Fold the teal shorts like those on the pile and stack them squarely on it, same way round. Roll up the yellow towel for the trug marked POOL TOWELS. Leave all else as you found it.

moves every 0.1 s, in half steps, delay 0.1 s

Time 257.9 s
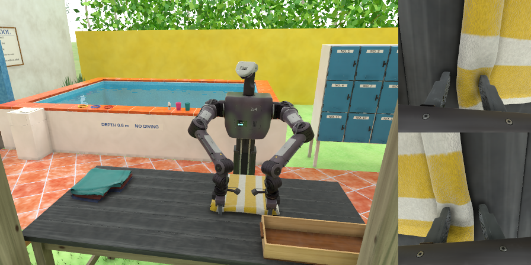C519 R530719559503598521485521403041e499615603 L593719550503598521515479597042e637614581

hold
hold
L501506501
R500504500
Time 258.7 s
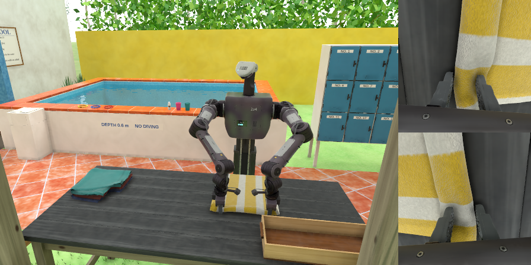C519 R530719559504597524485525404028e500615602 L593719551503597524515476596029e636614581

R500504506507500498495 L503506506508500497495
R502504507 L502504507
R500504508500500500495 L502502507500500500495
R502502510 L503502508
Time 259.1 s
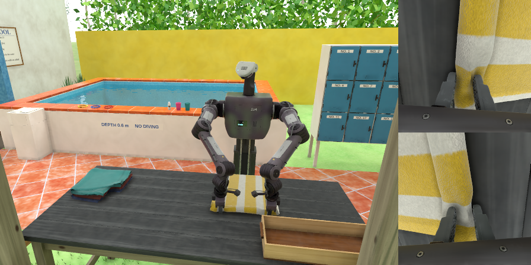C519 R530718560505596529486529405021e504616601 L593718551504595530514470594021e631615581

R502502510500500500495 L503504508497500500495
R502502510 L503502508
R500504508500502500495 L503504508500500500495
hold
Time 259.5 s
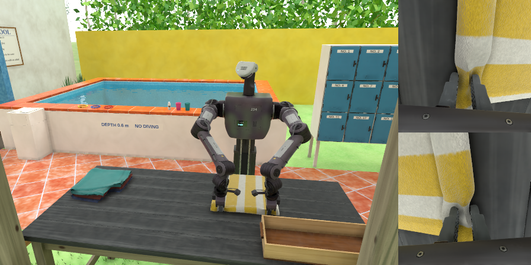C519 R530718560505596529486529405014e503616601 L593718552504596529515471595016e633615581

R499506507501500501496 L503504506500500500495
hold
R499506507500500500497
hold
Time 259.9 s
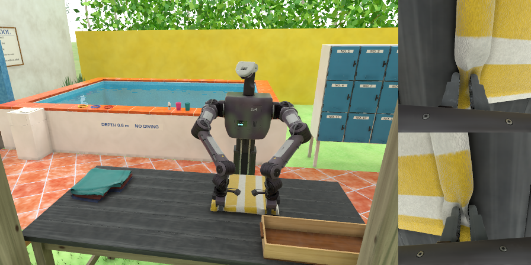C519 R530718560505596529485530406011e504616601 L593718552504596529515471595014e634615581

R499506507500500500497 L503506503499500499496
hold
R500506506499500501497 L504506504500500500505
hold
